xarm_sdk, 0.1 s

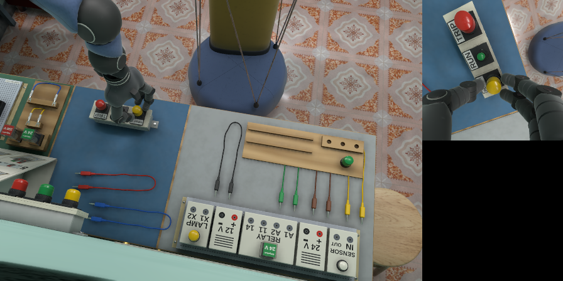R 617 -296 84, 0 0 -100, -85 53 0, 27, tips 0 -26 177, 15 24 178, -15 24 178. Base. Camera 1008 -26 949, -34 -5 -94, -9 100 -2
arm.set_servo_cartesian([617.2, -295.6, 83.8, -180.0, -0.1, -122.2])
arm.set_gripper_position(151)
arm.move_thumb(0.0, -25.8, 176.9)
arm.move_index(15.2, 23.6, 177.5)
arm.move_middle(-15.2, 24.1, 177.7)
base.move(0.0, 0.0, 0.0)

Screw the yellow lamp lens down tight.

arm.set_servo_cartesian([618.0, -294.7, 84.4, -180.0, -0.1, -98.2])
arm.set_gripper_position(150)
arm.move_thumb(0.0, -25.7, 176.9)
arm.move_index(15.2, 23.4, 177.3)
arm.move_middle(-15.2, 23.3, 177.5)
base.move(0.0, 0.1, 0.0)
